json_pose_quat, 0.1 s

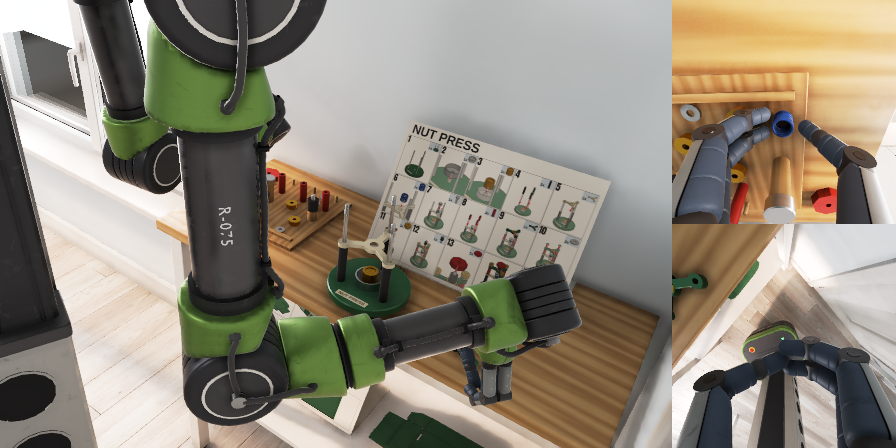R 422 -255 120, 0 0 -100, -28 -96 0, 0, tips 0 -4 128, 12 3 131, -12 5 130. L 399 479 32, 0 0 -100, -30 95 0, 31, tips 0 25 145, 12 -23 146, -12 -23 147. Base. Camera -88 -629 770, 47 70 -55, 85 -52 7
{"right": {"position": [0.422, -0.255, 0.120], "rotation": [0.002, -0.990, 0.143, -0.002], "gripper": 0.000, "thumb": [0.000, -0.004, 0.128], "index": [0.012, 0.003, 0.131], "middle": [-0.012, 0.005, 0.130]}, "left": {"position": [0.399, 0.479, 0.032], "rotation": [0.001, -0.153, 0.988, -0.001], "gripper": 0.031, "thumb": [0.000, 0.025, 0.145], "index": [0.012, -0.023, 0.146], "middle": [-0.012, -0.023, 0.147]}, "base": [0.000, 0.000, 0.000]}

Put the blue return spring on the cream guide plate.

{"right": {"position": [0.422, -0.254, 0.120], "index": [0.012, 0.004, 0.130]}, "left": {"position": [0.399, 0.479, 0.031], "gripper": 0.028, "thumb": [0.000, 0.022, 0.145], "index": [0.012, -0.021, 0.147], "middle": [-0.012, -0.020, 0.147]}}
